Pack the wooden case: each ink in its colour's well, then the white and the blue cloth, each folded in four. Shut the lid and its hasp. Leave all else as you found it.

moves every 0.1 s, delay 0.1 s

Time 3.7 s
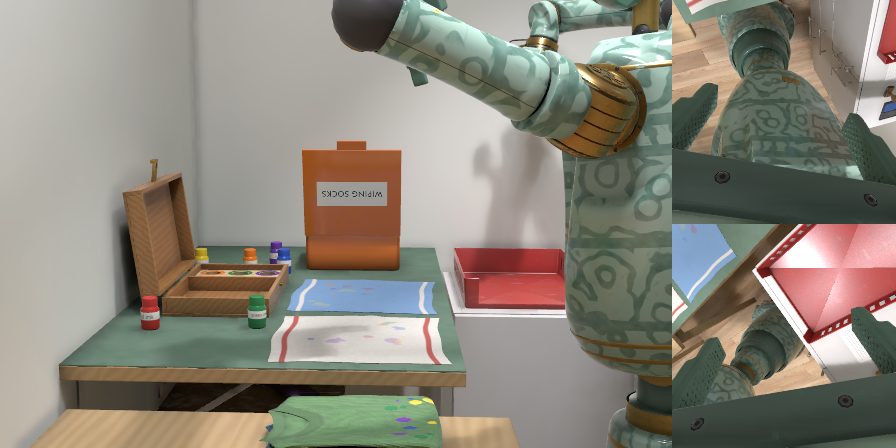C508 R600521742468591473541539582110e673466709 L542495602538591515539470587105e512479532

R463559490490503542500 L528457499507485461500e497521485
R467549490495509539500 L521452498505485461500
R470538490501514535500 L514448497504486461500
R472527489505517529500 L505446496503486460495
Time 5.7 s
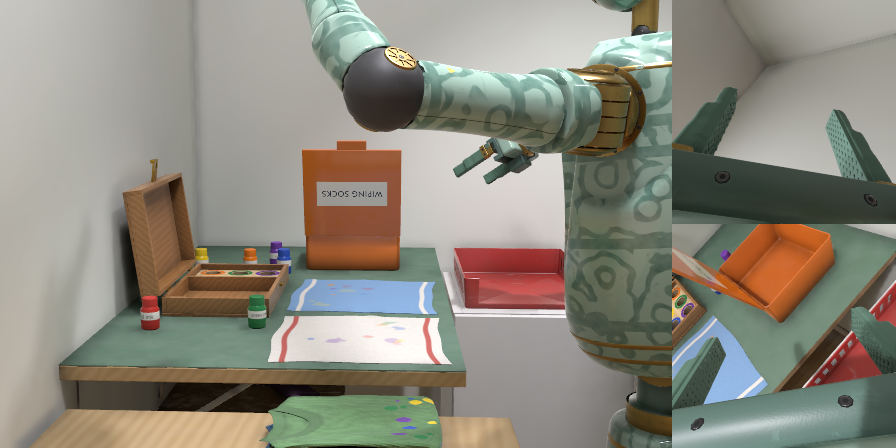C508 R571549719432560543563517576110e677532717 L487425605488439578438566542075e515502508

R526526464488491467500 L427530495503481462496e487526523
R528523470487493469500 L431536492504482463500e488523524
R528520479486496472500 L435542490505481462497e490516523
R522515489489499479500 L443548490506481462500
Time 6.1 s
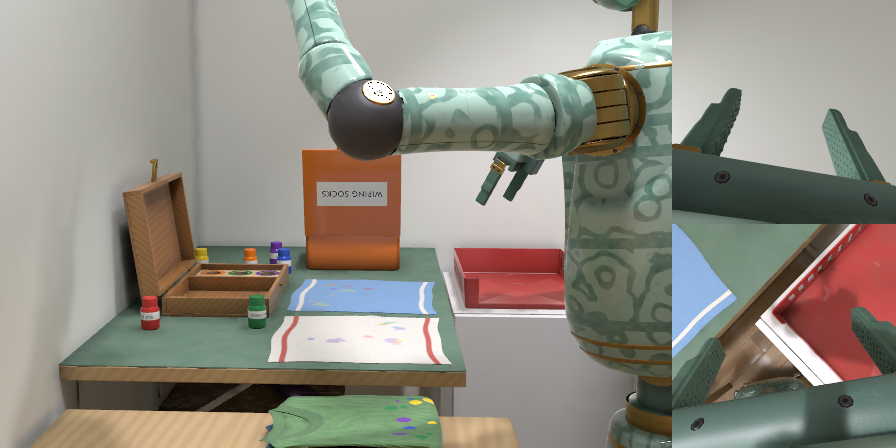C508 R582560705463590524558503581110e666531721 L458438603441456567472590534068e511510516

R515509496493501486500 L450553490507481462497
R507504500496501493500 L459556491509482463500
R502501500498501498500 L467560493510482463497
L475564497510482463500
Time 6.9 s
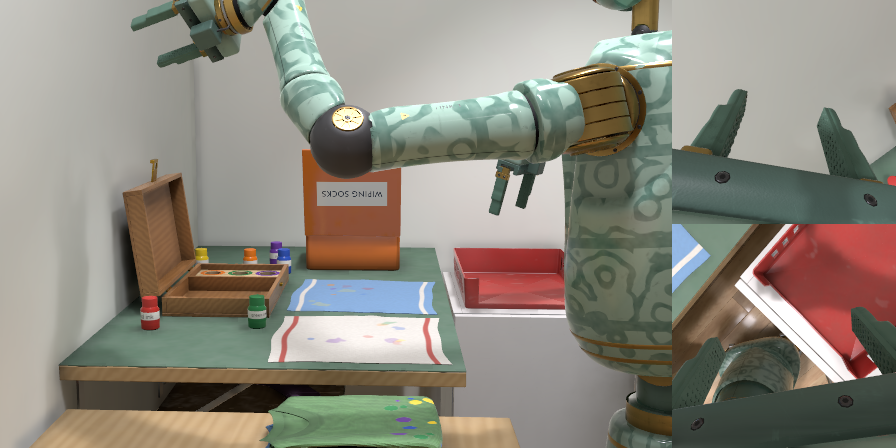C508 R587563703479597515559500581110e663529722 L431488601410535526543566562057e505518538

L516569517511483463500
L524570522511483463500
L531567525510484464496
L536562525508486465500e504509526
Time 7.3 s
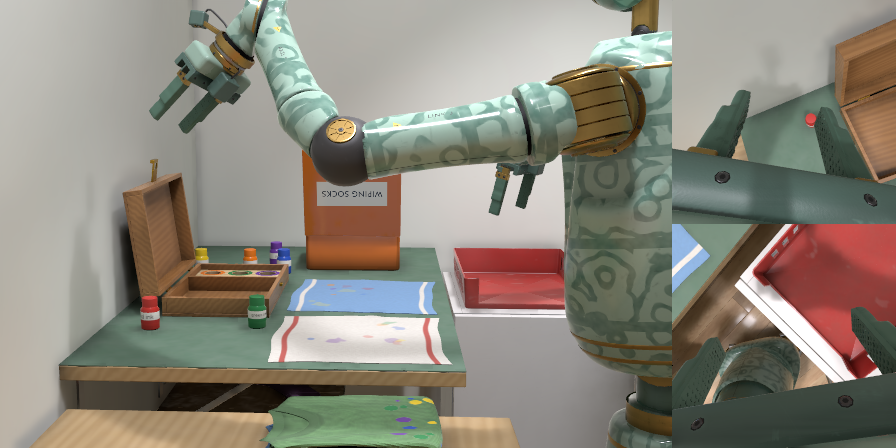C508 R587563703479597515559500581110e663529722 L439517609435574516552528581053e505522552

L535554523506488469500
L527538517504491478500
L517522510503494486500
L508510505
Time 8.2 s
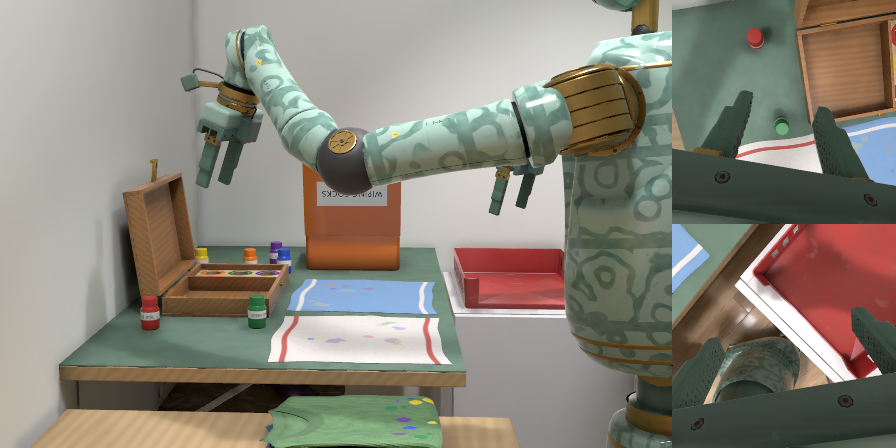C508 R587563703479597515559500581110e663529722 L452539619469594515544500590053e507526562

B502501495
B506501486
B511502477
B515503469
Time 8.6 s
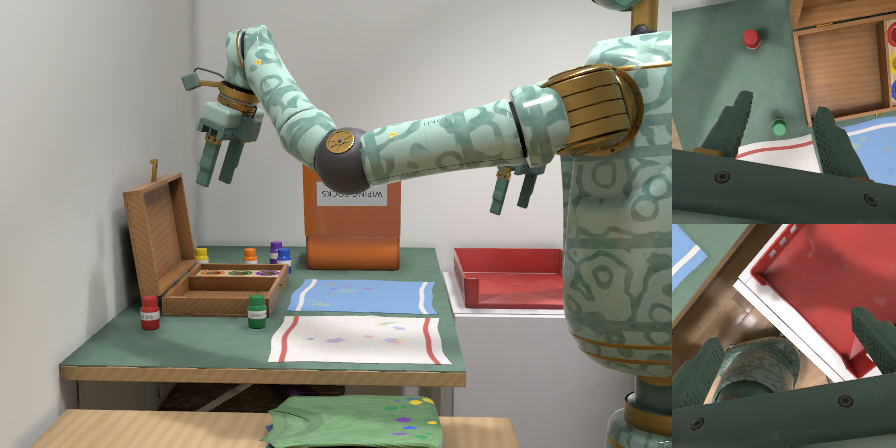C508 R587563703479597515559500580110e664529722 L452539620469594516545500589053e505526564

B518504462
B521504455
B523505450
B524505446
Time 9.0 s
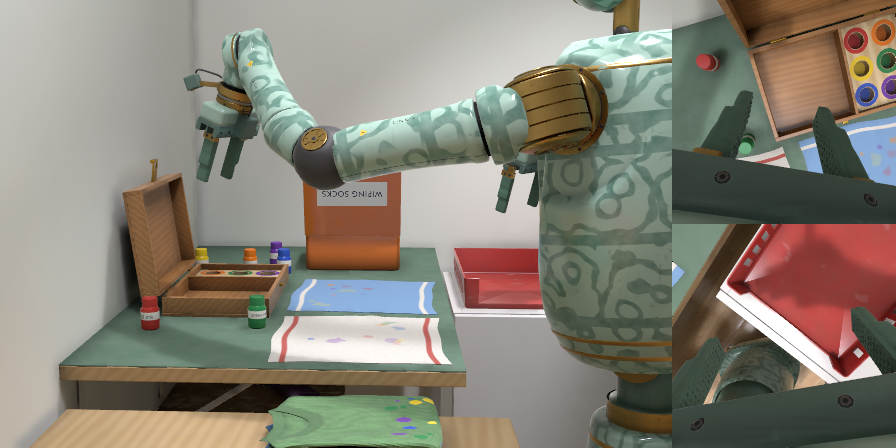C508 R594563711481597517568500573110e672529720 L450539644471594519555500584053e496526581

B525505445
B526505445
B526505445
B524504448
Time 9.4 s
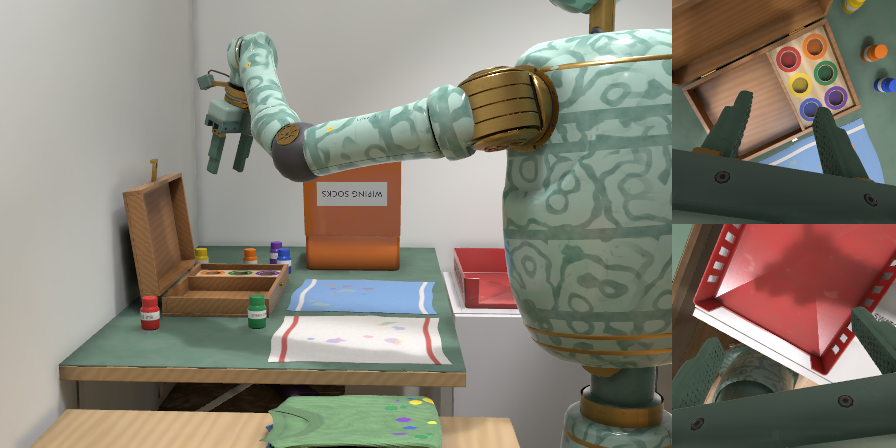C508 R603563719484597520578500563110e682529717 L451539673474594523566500575053e487526607

B522504453
B519504460
B515503466
B511502475
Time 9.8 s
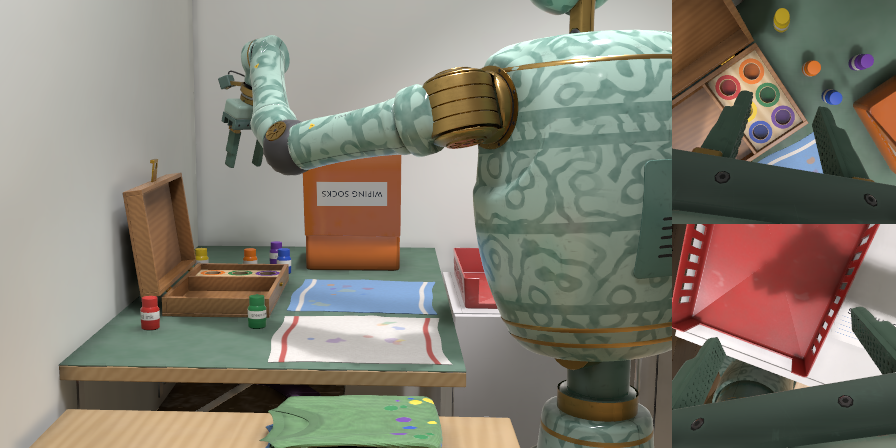C508 R613563726487597522586500551110e691529712 L456539703478594526576500565053e483526631

B508502483
hold
hold
hold
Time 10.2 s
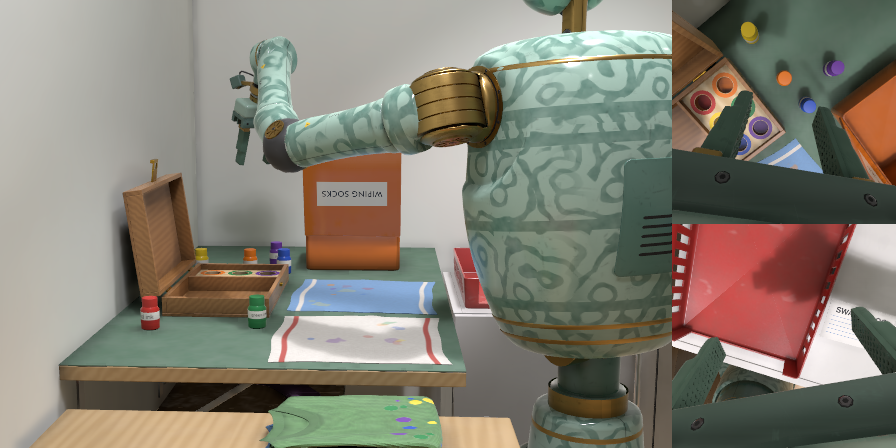C508 R618563729488597523589500545110e694529710 L460539716479594528580500560053e482526640

hold
hold
hold
hold
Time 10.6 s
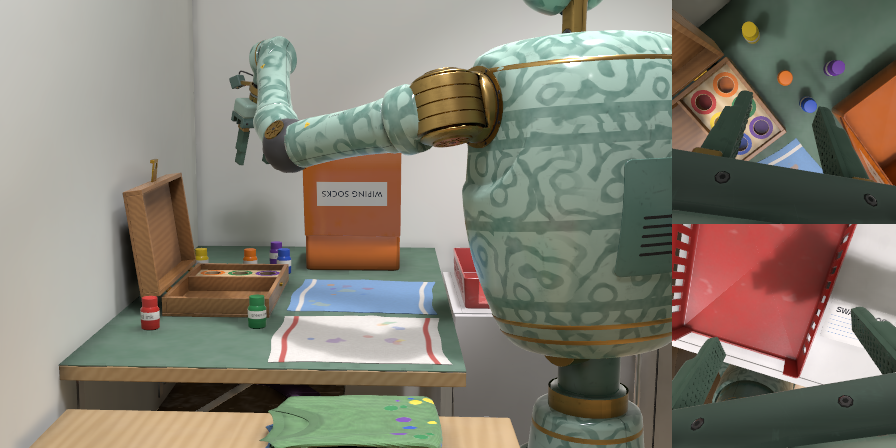C508 R618563729488597523589500545110e694529710 L460539716479594528580500560053e482526640

hold
L501510500
L500523500
L500538500
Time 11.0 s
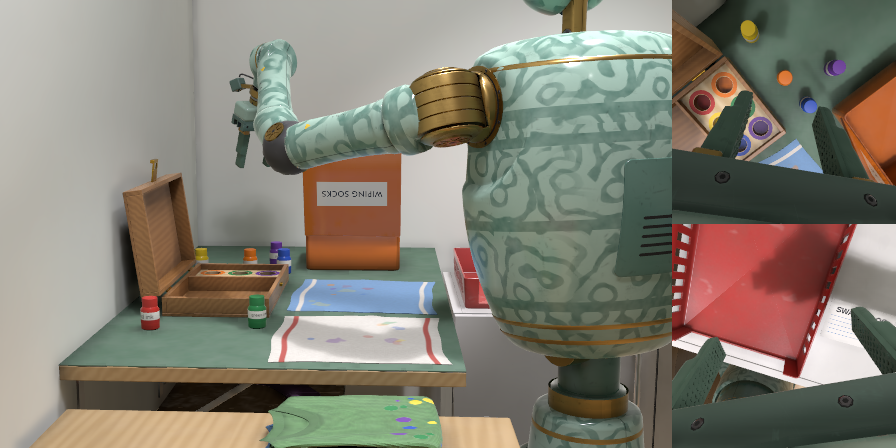C508 R618563729488597523589500545110e694529710 L460542716479594528580500560053e482527640

L500546500
L501550501500501500500
L501548501
L501540500
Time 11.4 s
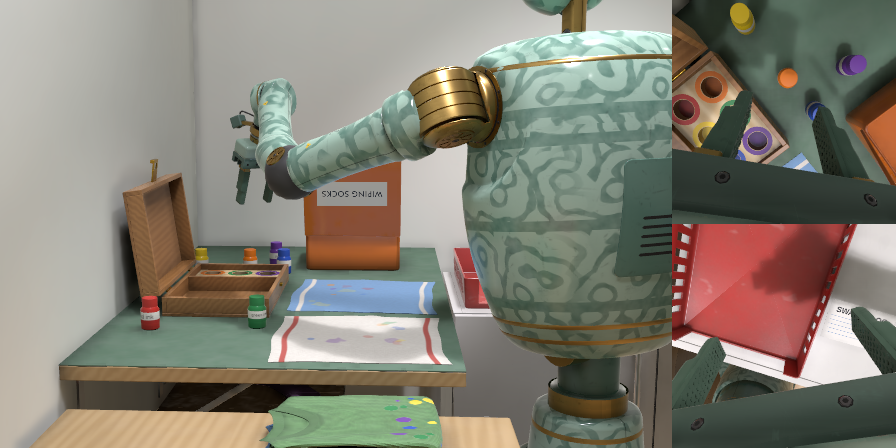C508 R618563729488597523589500545110e694529710 L460561716480594528581500559053e483537636

L501528500
L501514500
hold
L500500499
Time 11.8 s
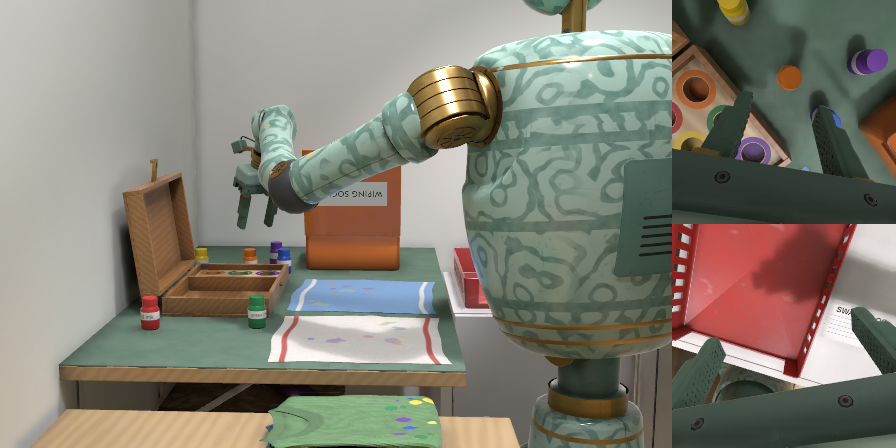C508 R618563729488597523589500545110e694529710 L460571717480594528580500559053e485543634

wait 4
L501499499
hold
hold
L500499500
hold
L499503503500500500497
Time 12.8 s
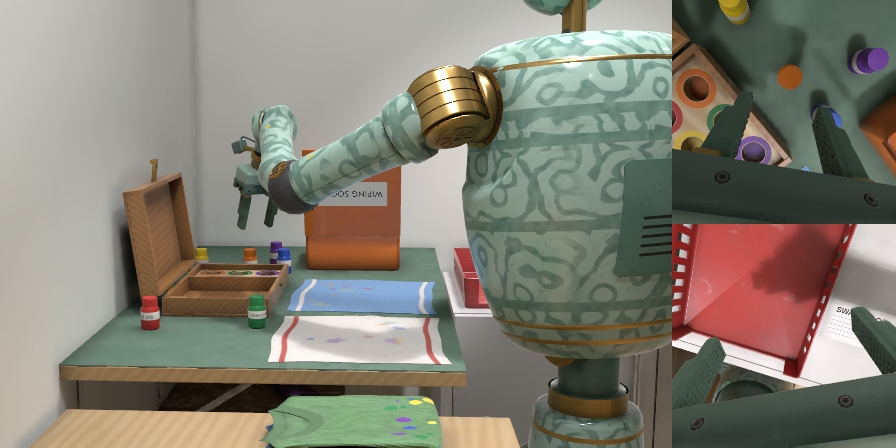C508 R618563729488597523589500545110e694529710 L460571716480594528580500559053e484543633

L498511509
L497520513500500500495
L495527513
L494528510500500501496
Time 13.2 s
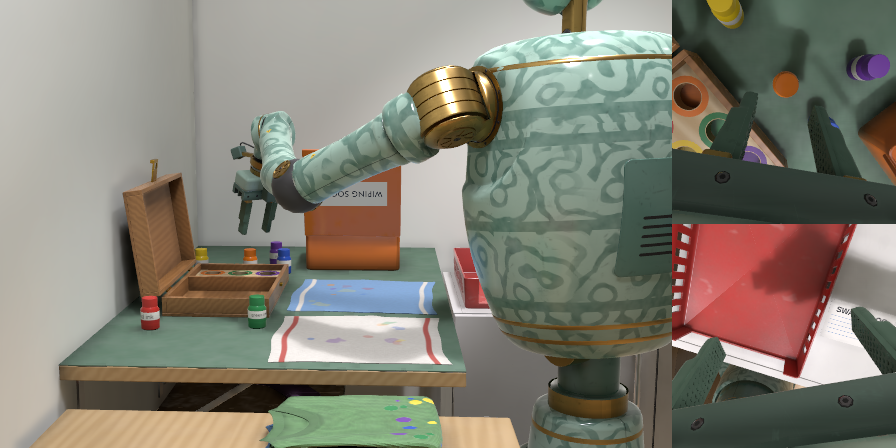C508 R618563729488597523589500545110e694529710 L459576720480594527580500559045e486543636

L495524507
L496517505
hold
hold
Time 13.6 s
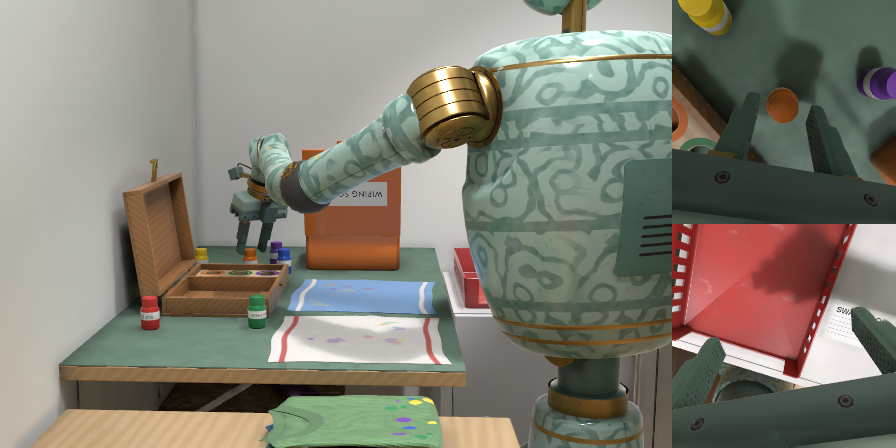C508 R618563729488597523589500545110e694529710 L457586723480594527580500560041e489544639

hold
L500500499500500500493
hold
L500500500
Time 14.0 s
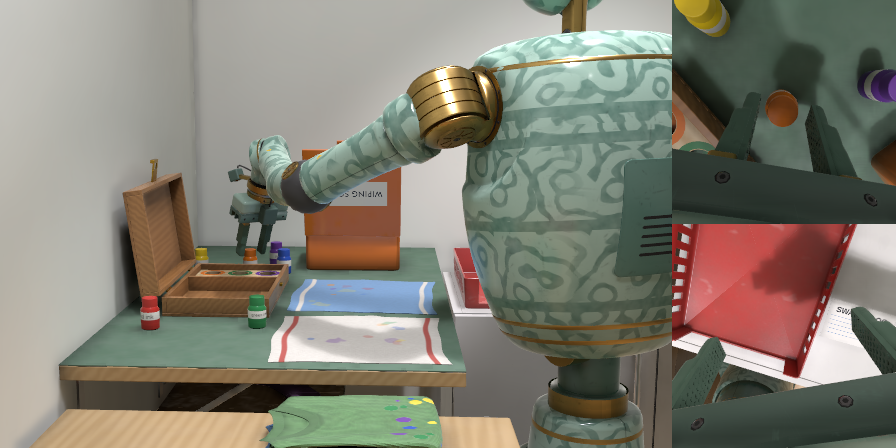C508 R618563729488597523589500545110e694529710 L457587724479594527580500560041e489544640

hold
L500499500500500500466
L500500500
hold
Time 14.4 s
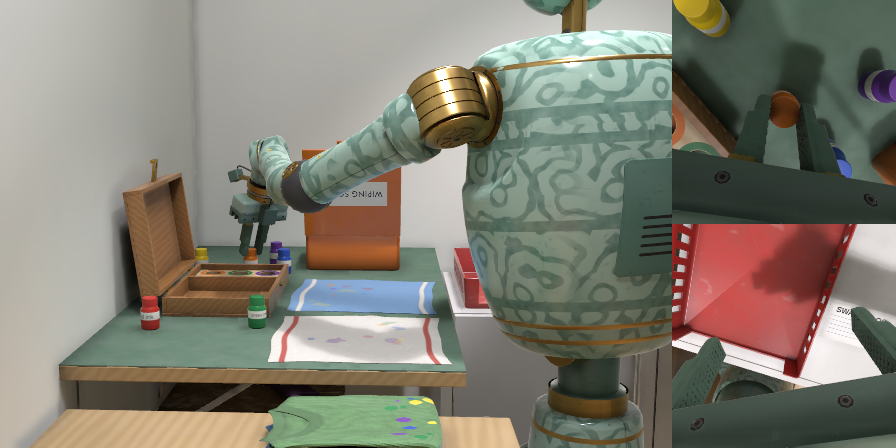C508 R618563729488597523589500545110e694529710 L457587724479594527580500560024e490544640

hold
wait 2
L500491499
L500479499
L498466497501498500500
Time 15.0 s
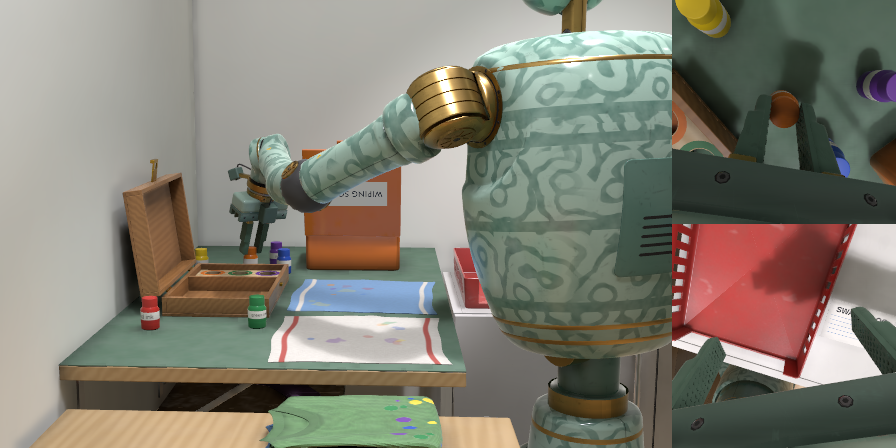C508 R618563729488597523589500545110e694529710 L457586724479594527580500559023e489543640

L495459491500495500500
L488463479500489500500
L481473468500483500500
L477486460500479500500
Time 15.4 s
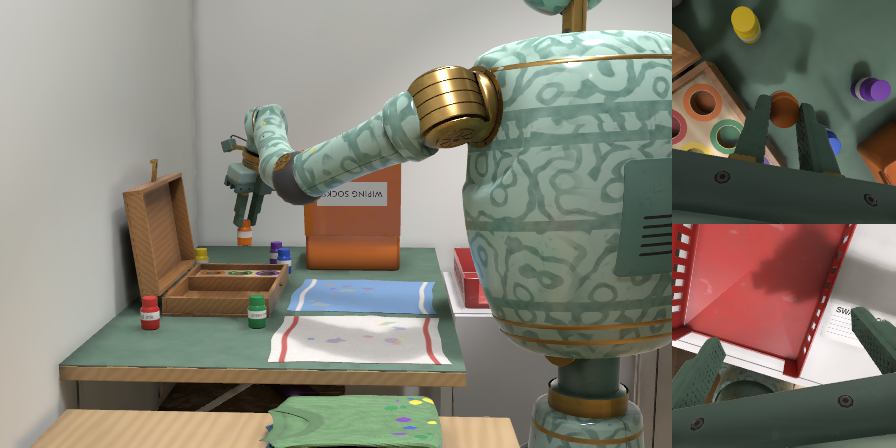C508 R618563729488597523589500545110e694529710 L454570718476594525573500568023e486540638

L475494457500477500500
L476502457499477500500
L479508461499479500500
L487514475500486500500
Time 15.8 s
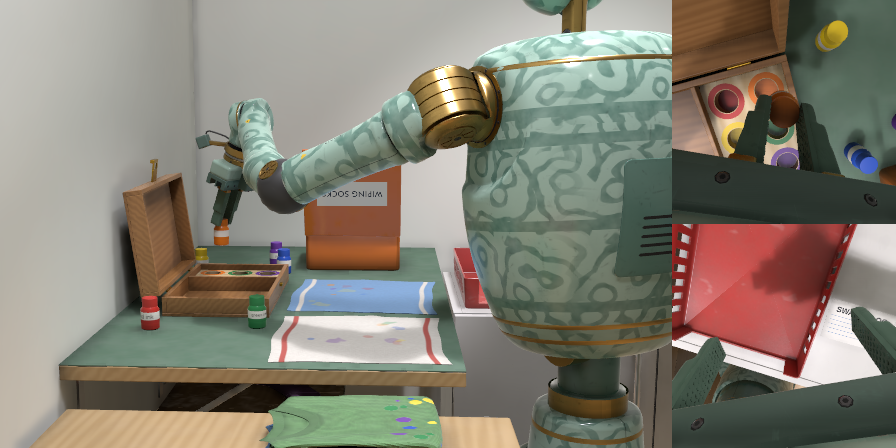C508 R618563729488597523589500545110e694529710 L444568701470594517548500587023e480542628

L494518488
L498512496500498500500
hold
hold
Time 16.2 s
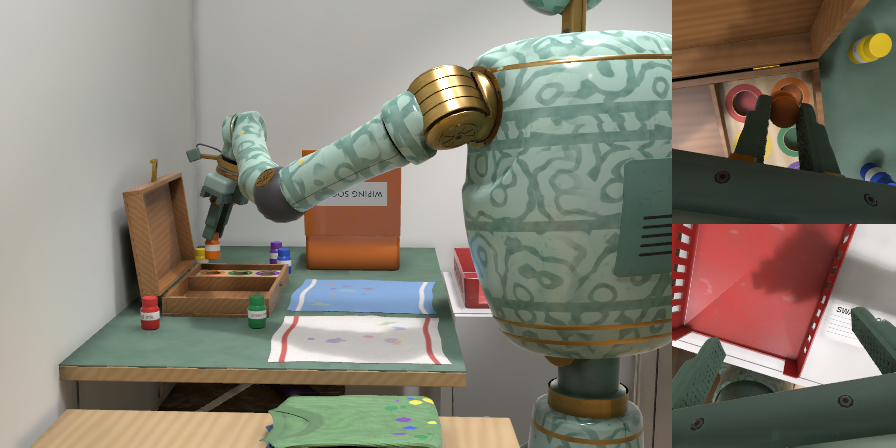C508 R618563729488597523589500545110e694529710 L441574696468594514540500592023e479545623

L500503502
L500506504
L500507506
L500506505
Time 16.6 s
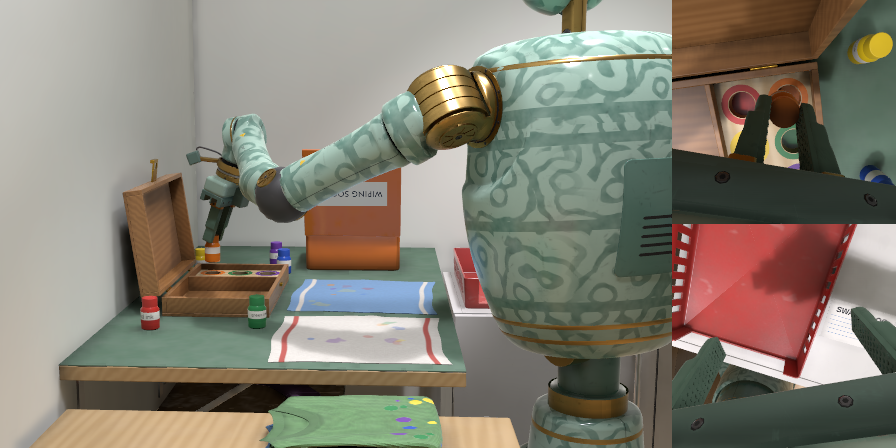C508 R618563729488597523589500545110e694529710 L441576697469594514540500592023e480545624

L500506505
L500507505
L500511503
L500515501
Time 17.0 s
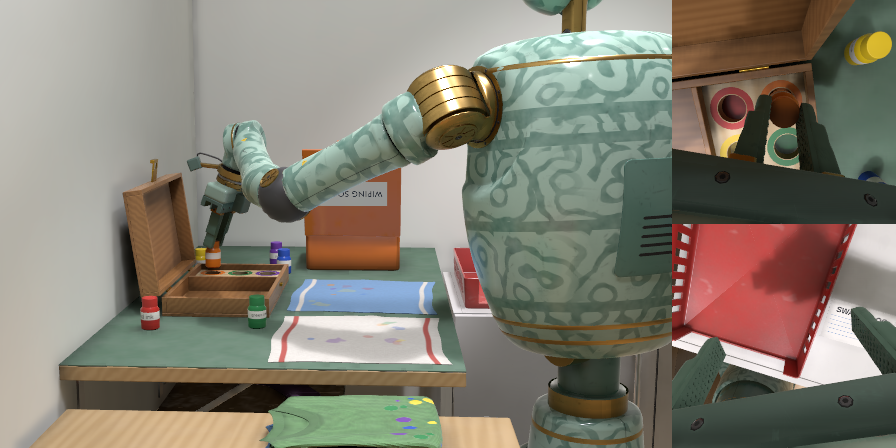C508 R618563729488597523589500545110e694529710 L441579700469594514540500592023e481545626

L501516499
L501514499
L500508499
hold
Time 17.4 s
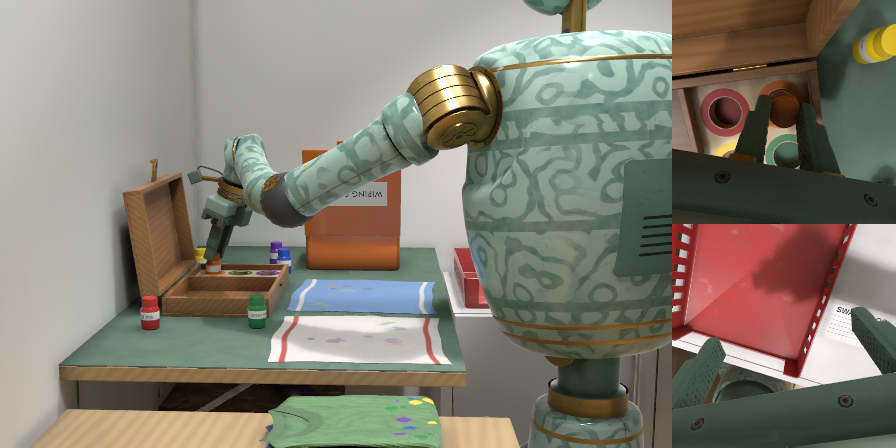C508 R618563729488597523589500545110e694529710 L441585700468594514540500592023e482547625

hold
L500499500500500500513
hold
hold
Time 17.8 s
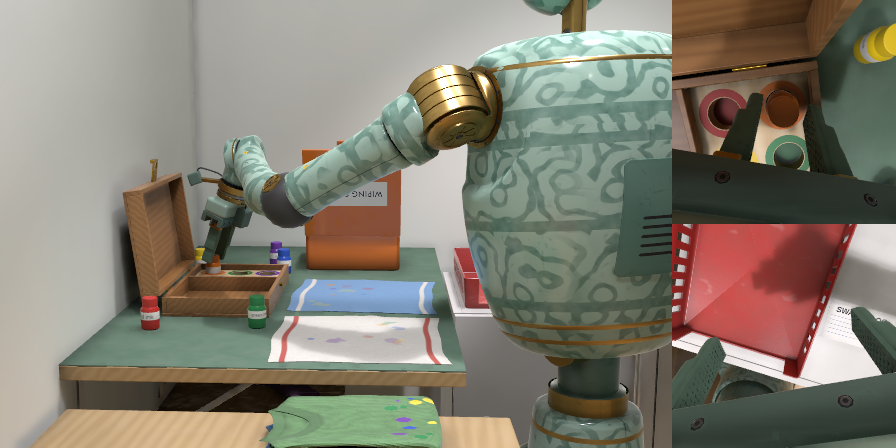C508 R618563729488597523589500545110e694529710 L440585700469594514540500592036e482548625

hold
L501498499
L501496499
L500494500
L500487500
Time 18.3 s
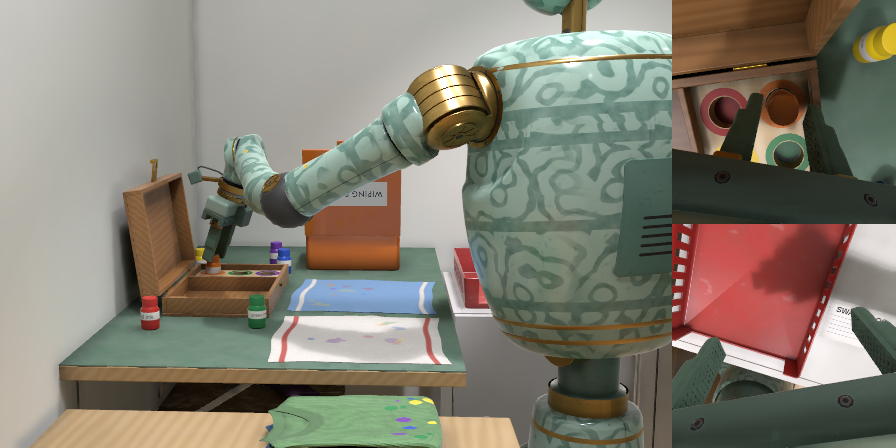C508 R618563729488597523589500545110e694529710 L441585699469594514540500592036e482548625

L500480500500500500508
L500471500
L500465500500500500508
L500468500
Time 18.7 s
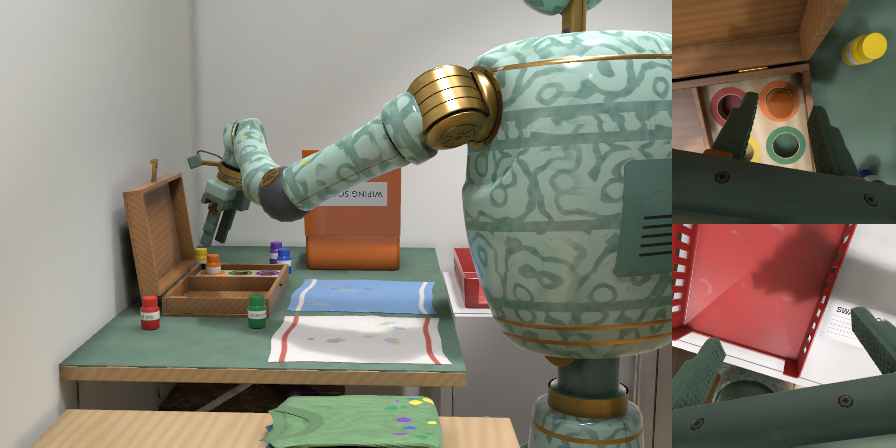C508 R618563729488597523589500545110e694529710 L441575700468594514540500592053e481545626

L500477499
L500488499
L500496500
hold
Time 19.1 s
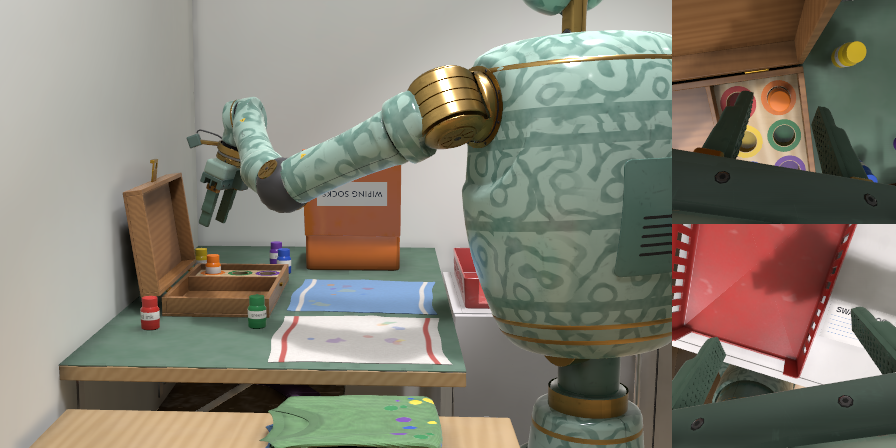C508 R618563729488597523589500545110e694529710 L441567699469594514540500592052e480542628

hold
hold
B504499499
B509496496
B512495495
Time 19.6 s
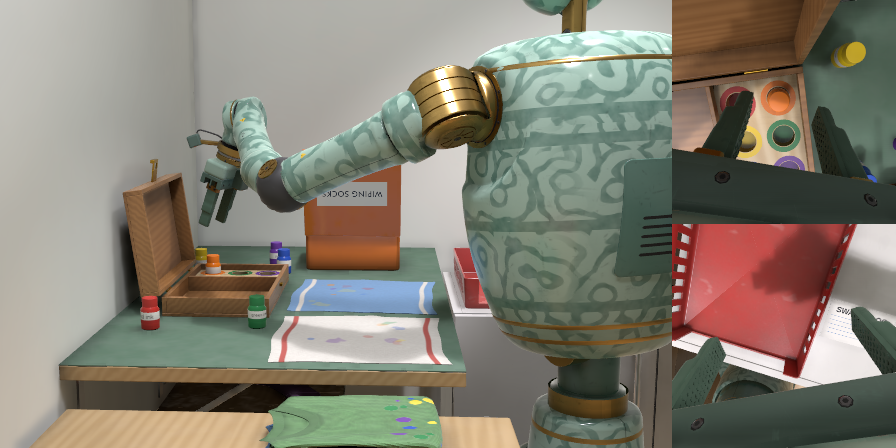C508 R618563729488597523589500545110e694529711 L441567700468594514540500592052e480542628

B511495495
hold
hold
hold
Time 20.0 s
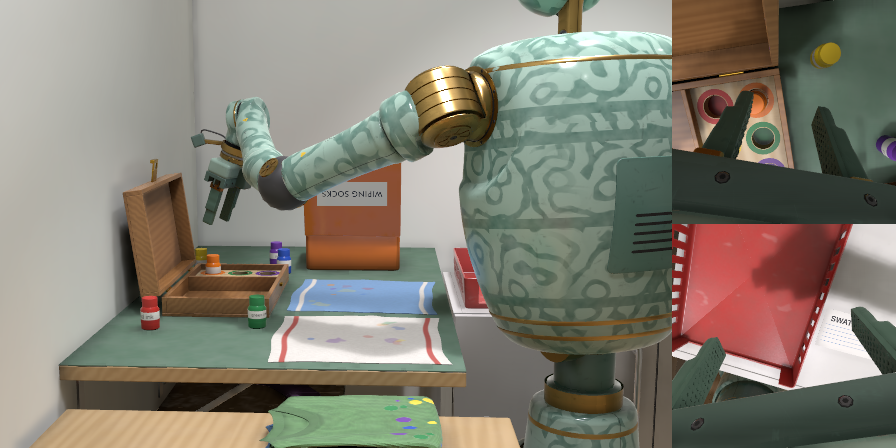C508 R619564734488597523590500544110e695529714 L442567707469594514541500591052e480542635

L499503505503500505500 B500500500
L498509513505500511500
L497514519508500518500
L496516523510500524500
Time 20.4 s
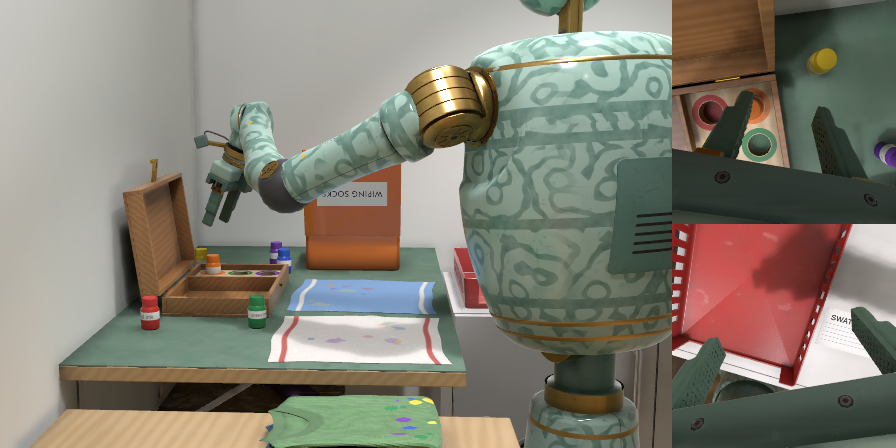C508 R619563733489597523590500544110e695529714 L441569709462591517541500591052e481543634

L497517525512500527500
L498516526512500525500
L499513522510501521500
L500508515507501515500
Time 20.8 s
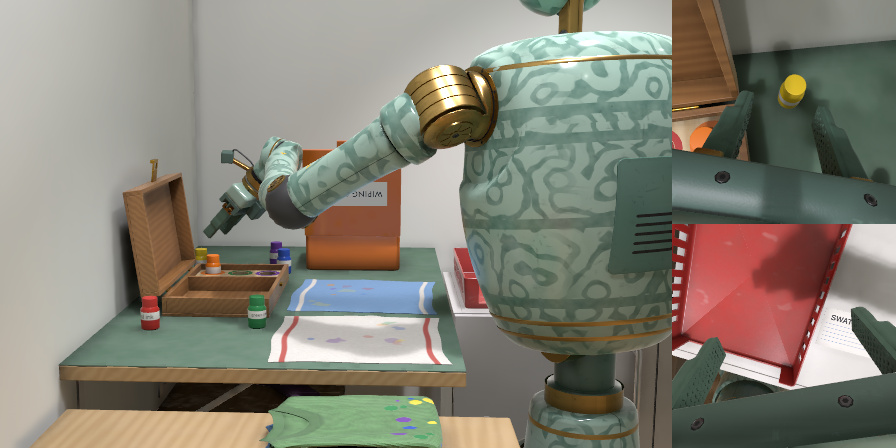C508 R619563733489597523590500544110e695529714 L439576719433569528539500592052e484550632

L500504507504501508500
hold
hold
hold
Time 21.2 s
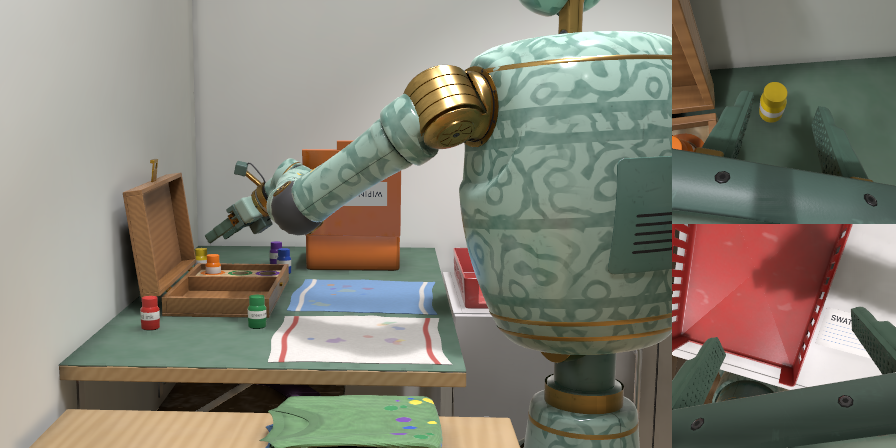C508 R619563733488597523590500544110e695529714 L439579723425557533540500592052e486552633

L497503496500500500497
L492507494500500500493
L485511498
L481513504500500500496
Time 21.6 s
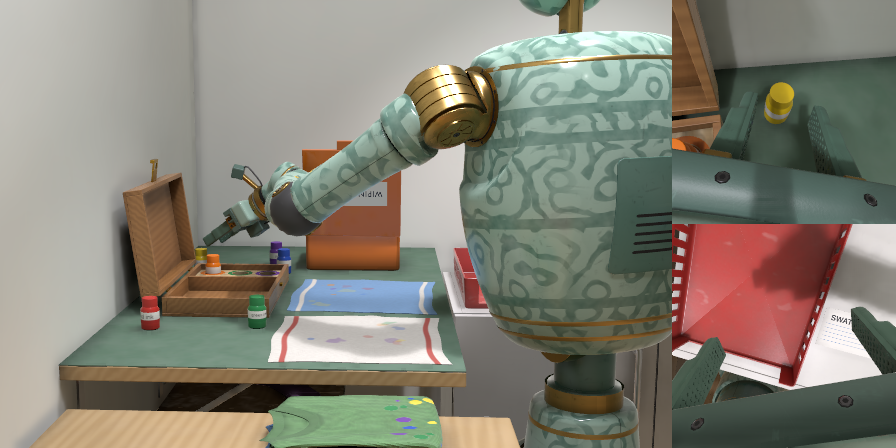C508 R619563733488597523590500544110e695529714 L437581722425557533540500592045e485552632

L482513507
L486510506
L492505503
L498501500500500500500
